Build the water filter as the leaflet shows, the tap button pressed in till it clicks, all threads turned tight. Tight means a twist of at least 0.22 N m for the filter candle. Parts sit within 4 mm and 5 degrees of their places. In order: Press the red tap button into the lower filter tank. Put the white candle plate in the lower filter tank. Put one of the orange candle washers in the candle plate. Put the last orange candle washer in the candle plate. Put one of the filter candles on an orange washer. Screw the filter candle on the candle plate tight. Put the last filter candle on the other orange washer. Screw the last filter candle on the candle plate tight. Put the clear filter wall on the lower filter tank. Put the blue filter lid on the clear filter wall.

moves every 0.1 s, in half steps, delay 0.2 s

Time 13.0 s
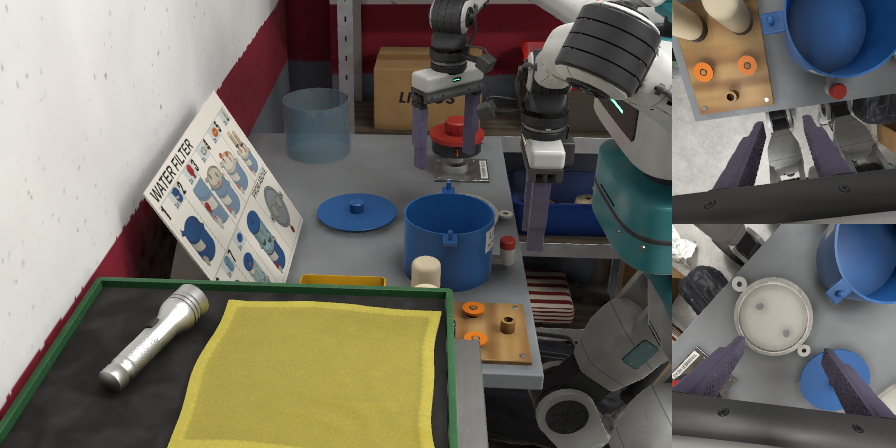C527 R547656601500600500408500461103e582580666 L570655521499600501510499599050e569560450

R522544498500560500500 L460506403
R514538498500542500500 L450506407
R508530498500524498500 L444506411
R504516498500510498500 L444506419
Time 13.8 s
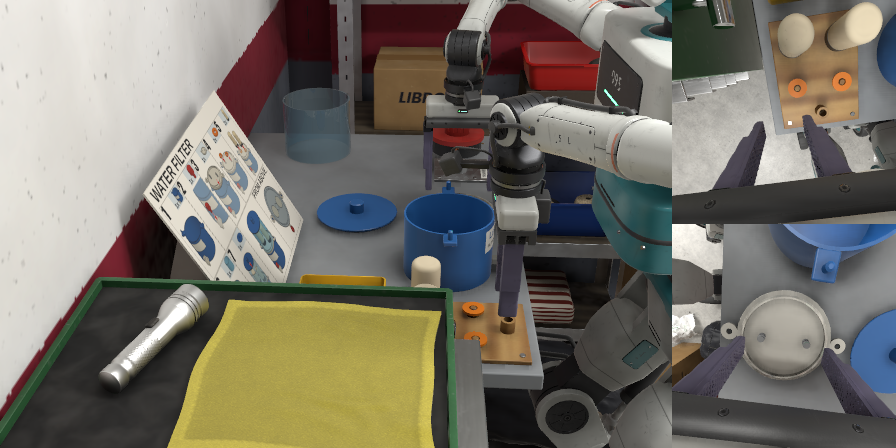C527 R552667600500600500401500510103e582584667 L551657485500600501510499599050e589578421

hold
hold
hold
R500516500
R500534500
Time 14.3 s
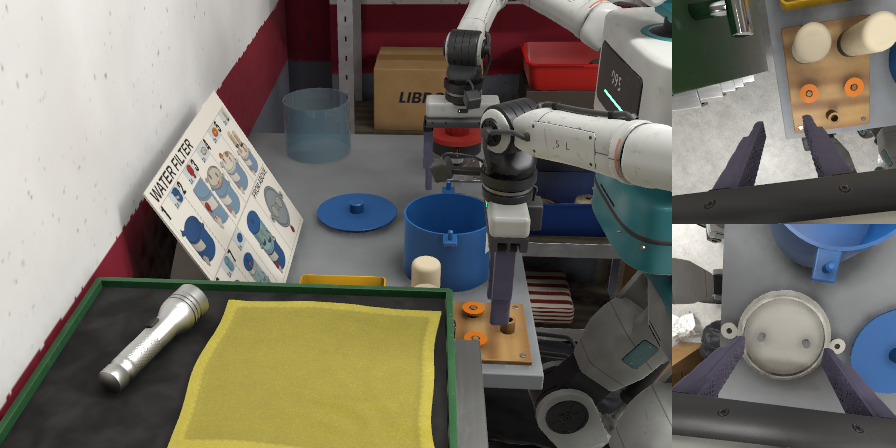C527 R552667600500600500401500510103e582584667 L550657483500600500510500599050e590577421

R502544500
R500544500
R500536500
R500528500
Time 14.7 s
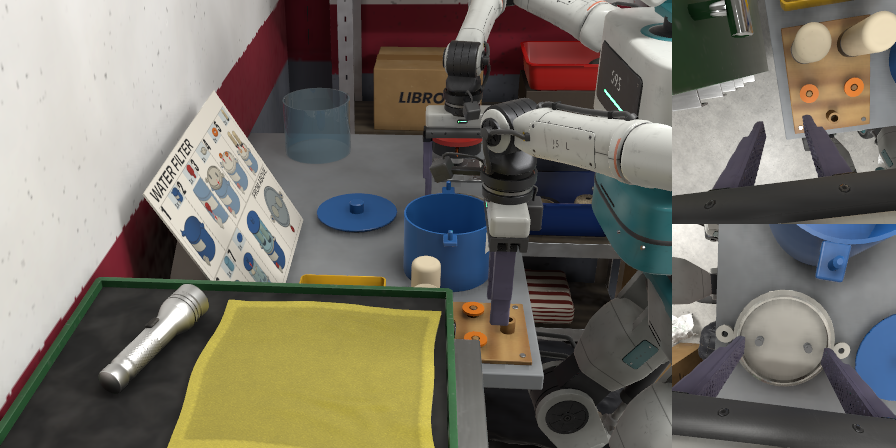C527 R552675600501600500401501510103e580587666 L549657483500600500510500599050e590577421

R500514500
R500504500
hold
R500500500500500500474
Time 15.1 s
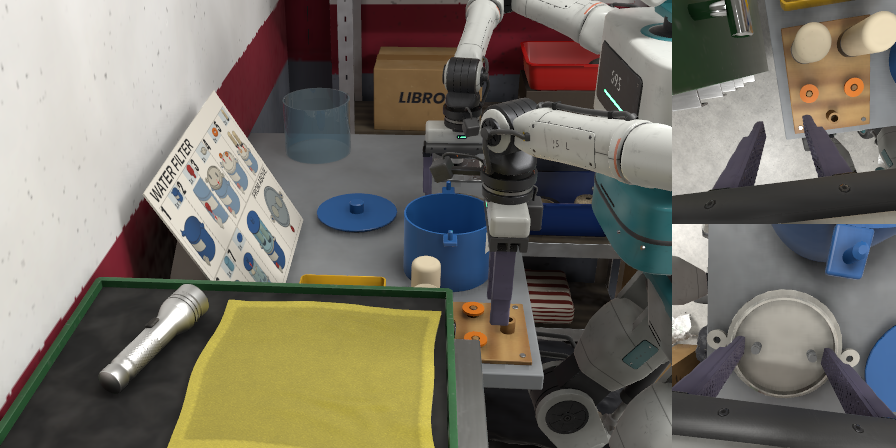C527 R552680600500600500401500510103e579589666 L550657483500600500510500599050e590577421

hold
hold
hold
hold
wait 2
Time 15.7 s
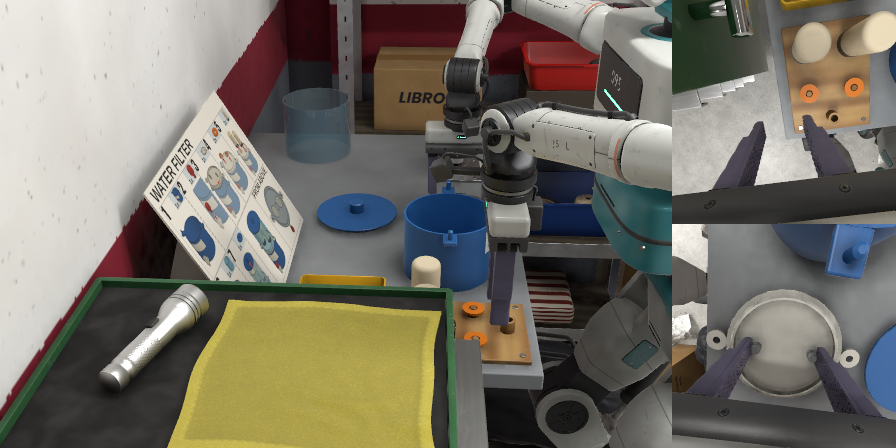C527 R552680600500600500401500510083e579589666 L550657483500600500510500599050e590577421

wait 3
R500480500
R500456500
R500430496500504502500e516466504
R498412494500506500500e516458500
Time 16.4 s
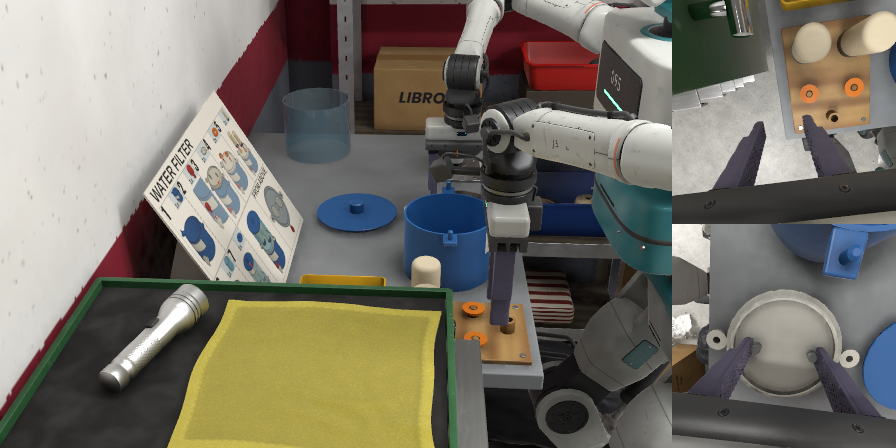C527 R552675600500600500401500510083e580587667 L549657483500600500510500599050e590577421

R496402488500512500500e510456492
R494400478500520500500e500454484
R493402464500534500500e489448468
R489412448500550498500e479444456
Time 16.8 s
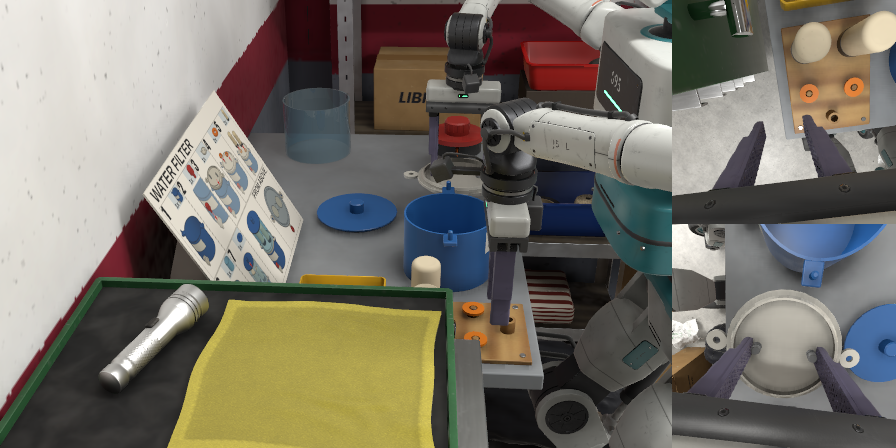C527 R551654597499600500402500520083e582578665 L549657483500600500510500599050e590577421

R483434432500564498500e467446439
R482456420500576500500e463448427
R482480416500582502500e464454421
R480498414500582502500e466462419
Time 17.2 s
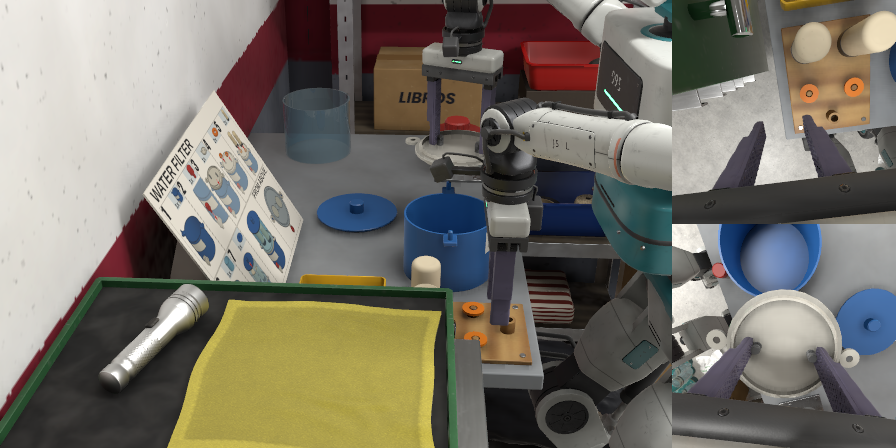C527 R548639583501600500422500563083e576565652 L549657483500600500510500599050e590577421

R480508414498582500500e468470415
R480514416498582500500
R481520424500576502500
R485526436500564502500
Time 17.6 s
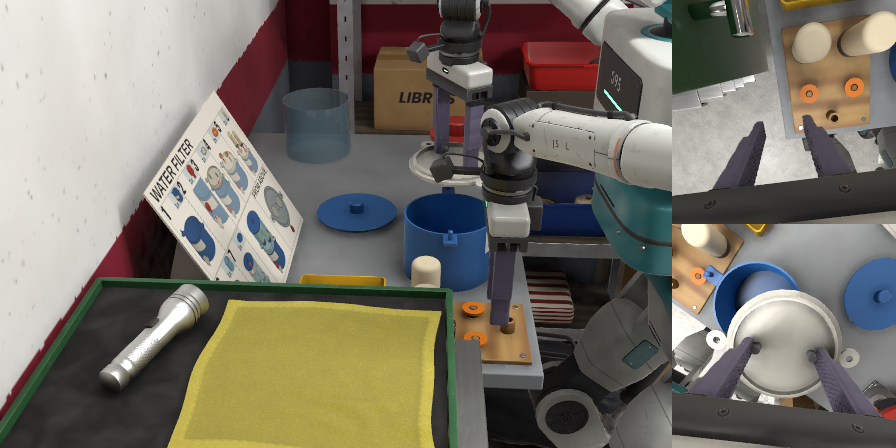C527 R544640564501600500475500597083e568558633 L549657483500600500510500599050e590577421

R491528456498542502500
R494526478498522500500
R498514492
R500504498500502500500
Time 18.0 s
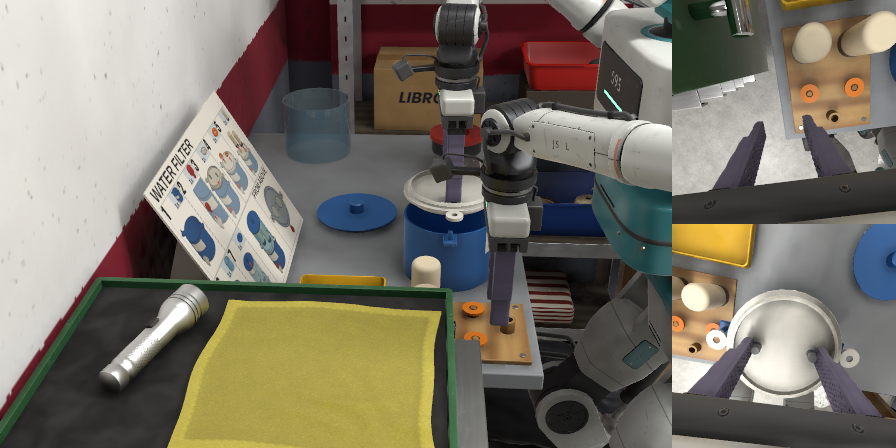C527 R542646553500600500509500600083e565558622 L549657483500600500510500599050e590577421

hold
hold
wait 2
R500508500
R500520500
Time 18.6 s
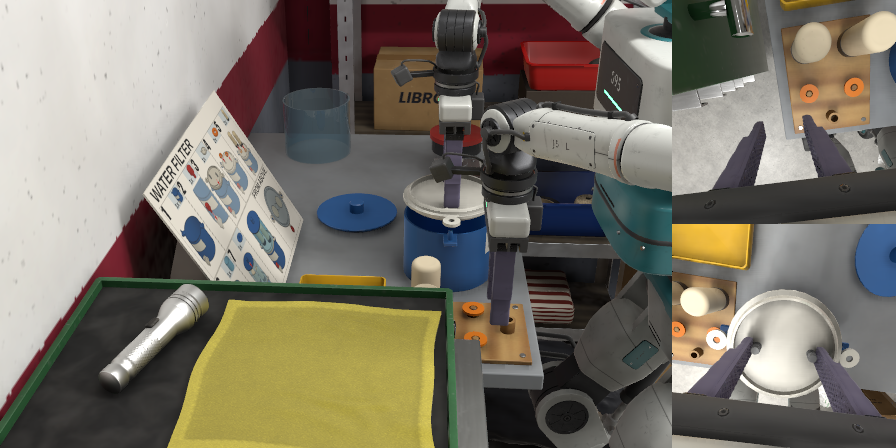C527 R542647553500600500510500600083e565558621 L549657483500600500510500599050e590577421

R500522500
R500518500
R500518500
R502518500
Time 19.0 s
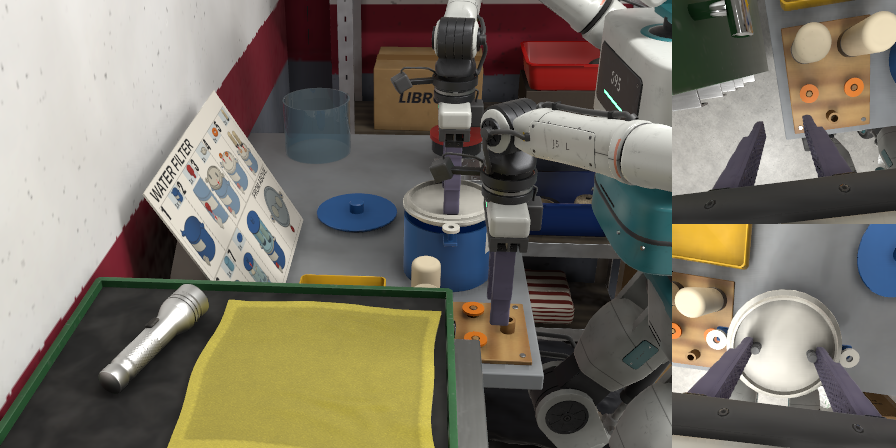C527 R541651553500600500510500600083e563560621 L549657483500600500510500599050e590577421

R500514500
R500510500
R500506500
hold
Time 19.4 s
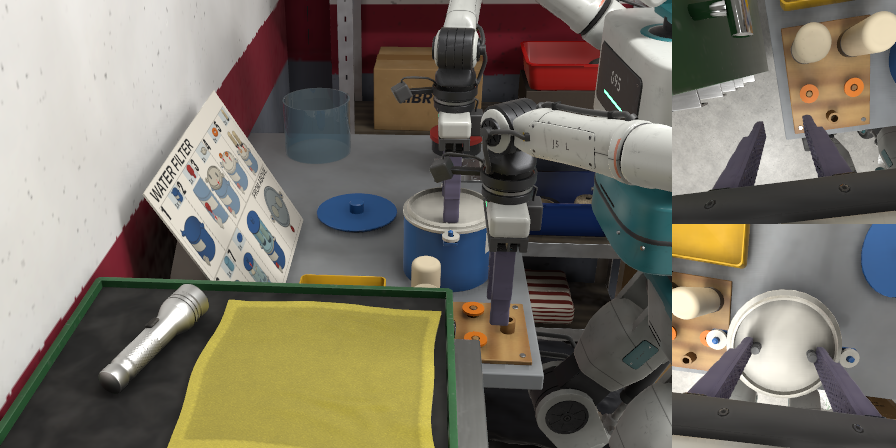C527 R541654553500600500510500600083e562561621 L549657483500600500510500599050e590577421

hold
hold
R500500500500500500515
hold
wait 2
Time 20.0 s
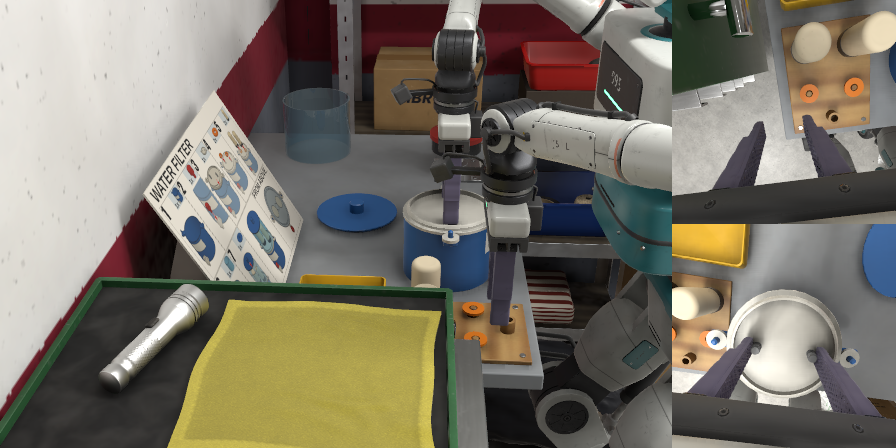C527 R541654553500600500510500600091e562561621 L550657483500600500510500599050e590578421

hold
hold
R500480500 L498504516500510500497
R498460504500500500460 L497510536500520500500
R487452530500498502460 L497516556500532500500
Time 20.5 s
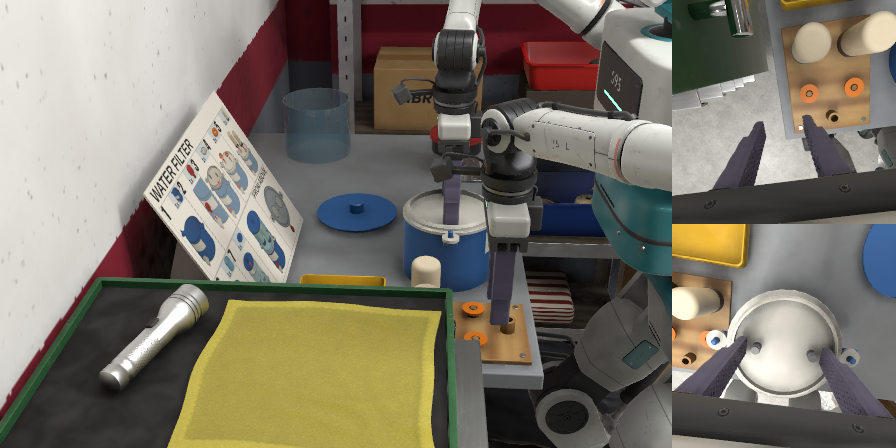C527 R542653553500600500510500600098e563560621 L549658485500600500513500599050e588577422

R473456559500494506460 L495522570500540500500
R462470581500492506500e529492565 L492524582500546500500e431484565
R458486593502490508460 L494524588500550500500e433486569
R456496597502490508460 L496522580502546500500e443494567
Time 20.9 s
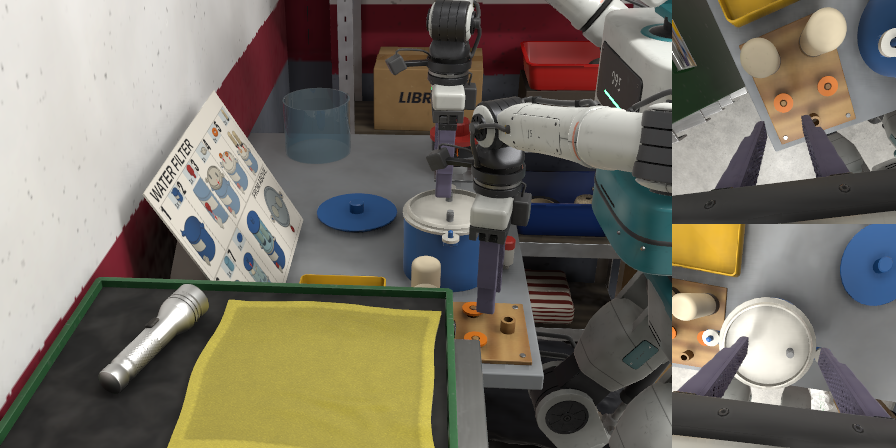C527 R536643565497600500506501600072e568558632 L548662499500600499541500591047e575574433

R456500597502492508474 L497520568502538500500e455502555
R456502597502492508500 L495514548502526500500
R456502597502490508500 L497508530502516500500
R456502595500490510500 L500502516502508502500
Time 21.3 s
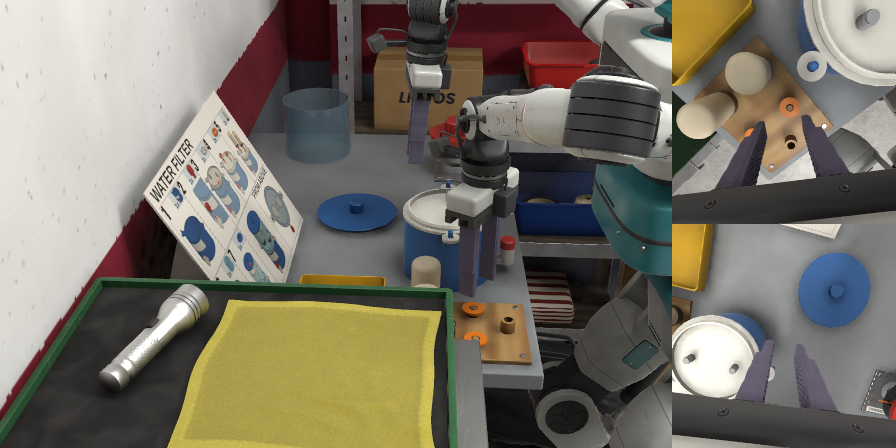C527 R526643586490600500499500600028e575562647 L547667514500600500566500575047e564574446

R454502595500492510500 L500502504
R454502597500492508500 L500500500500500500500
R456502597502490508500e531524541
R456504597502490510500e529522535
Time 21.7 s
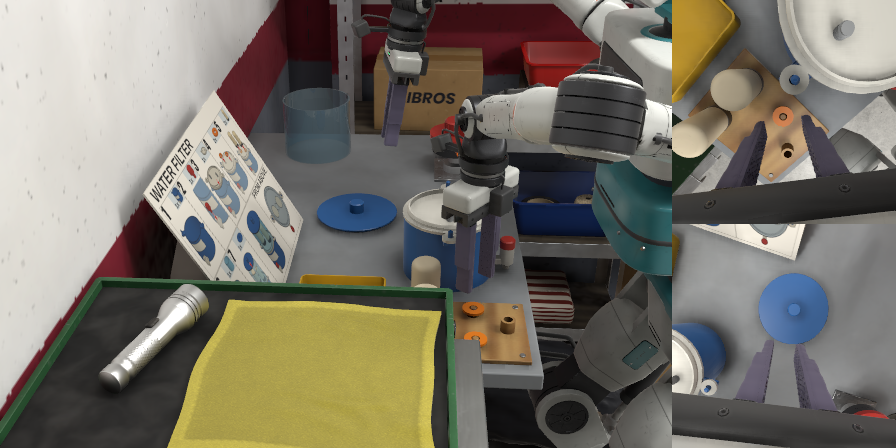C527 R516644608484599498492501600028e582569660 L547667516500600500568500573047e563574447

R454502595500492510500e525526532
R454502597500492508500e521526528
R456502595500490508500e518524522
R456502595500490508500e516524518
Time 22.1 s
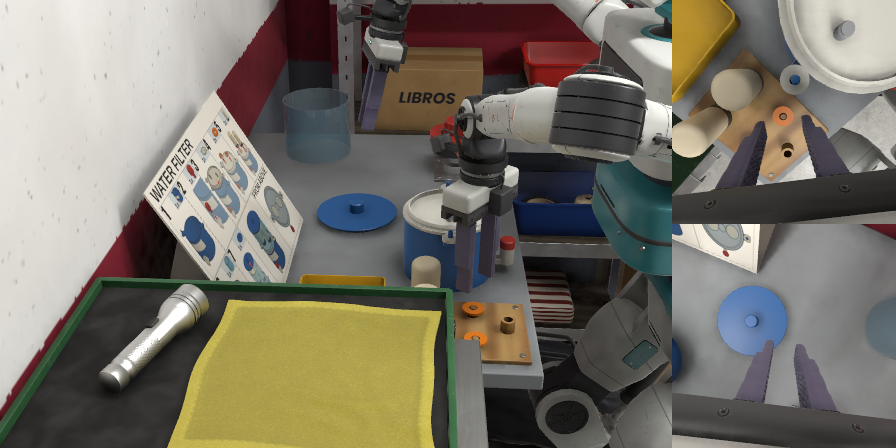C527 R507644629478597496484501599028e588575668 L547667516500600500568500573047e563574447

R456502597500492510500e508524514
R456502595500492510500e502518508
R456502593500490510500
R460502587500492508500
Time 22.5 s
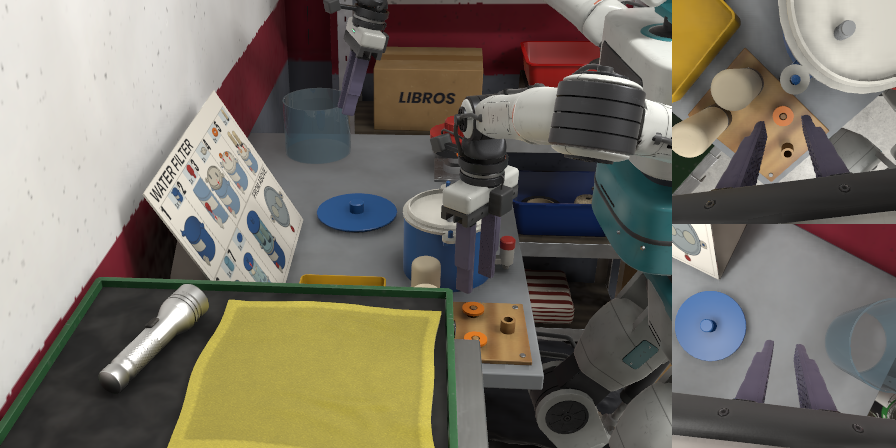C527 R497645651472596493477501597028e589580670 L547667516500600500568500573047e563574447

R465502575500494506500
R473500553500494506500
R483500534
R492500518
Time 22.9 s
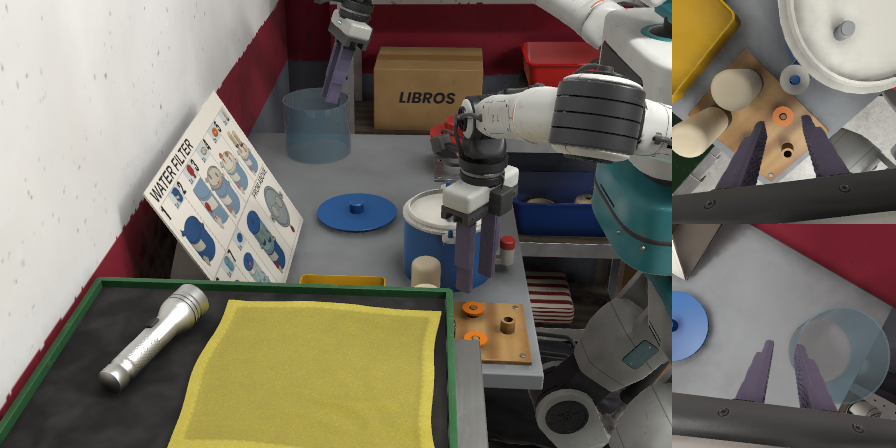C527 R489645667468594490472501596028e586583669 L547667516500600500568500573047e563574447

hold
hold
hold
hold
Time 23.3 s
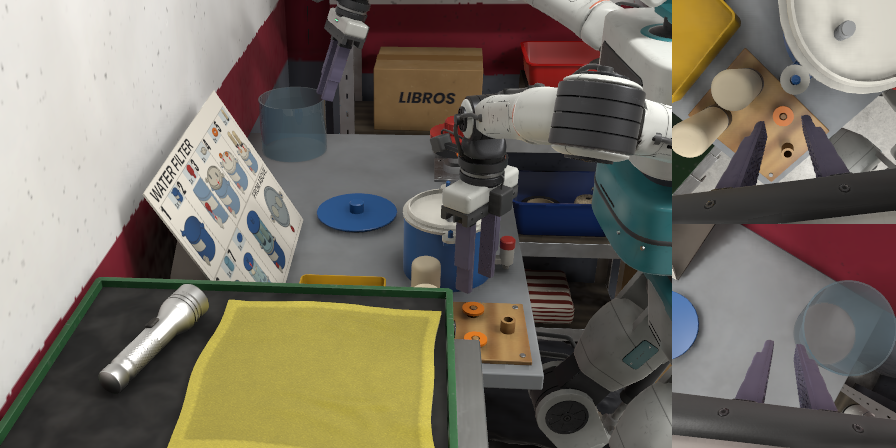C527 R488645669468594490472500596028e585584669 L547667516500600500568500573047e563574447

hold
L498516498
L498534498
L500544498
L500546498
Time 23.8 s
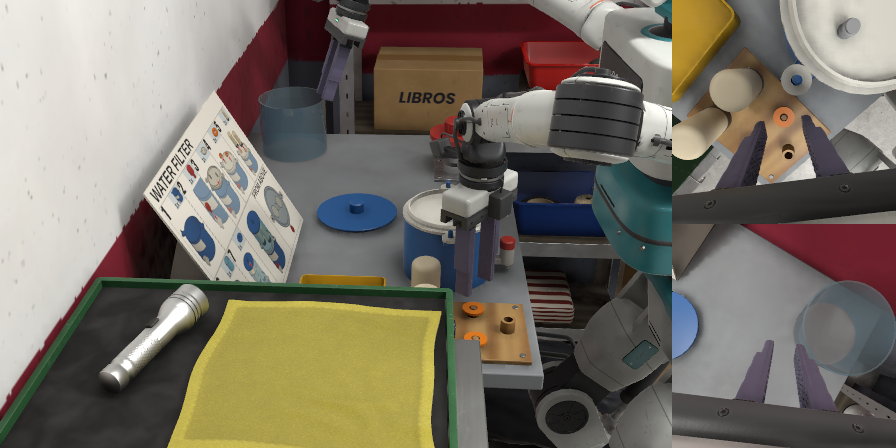C527 R488645669468594491472500596028e585584669 L547671516500600500568500573047e562576448

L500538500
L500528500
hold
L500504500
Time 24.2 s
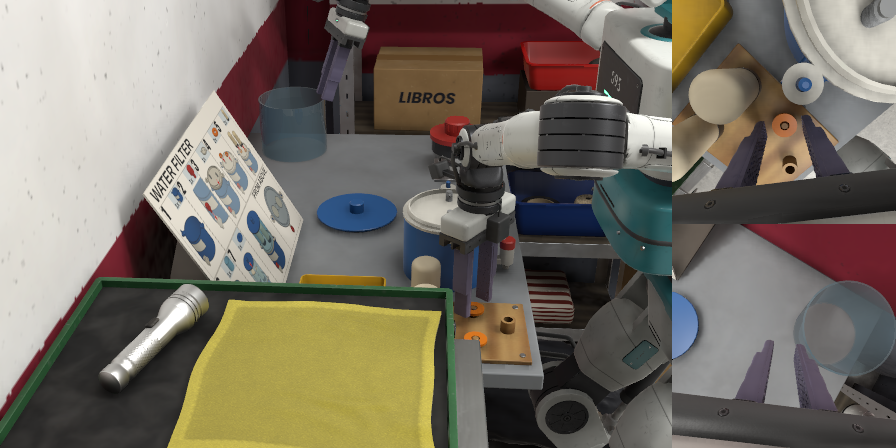C527 R488645669468594491472500596028e585584669 L547679516500600500568500573047e560580449

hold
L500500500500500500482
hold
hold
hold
